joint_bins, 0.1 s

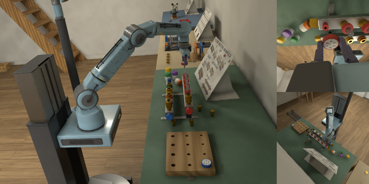R joints -27 45 15 60 -38 93 2, 586 350 1028, -2 0 -100, 16 -99 0, 38. Torso joints 488. Base. Camera 536 -1172 1591, -15 89 -44, 99 11 -11

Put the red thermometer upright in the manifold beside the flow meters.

128 130 128 130 129 123 131 0 128 128 128 128
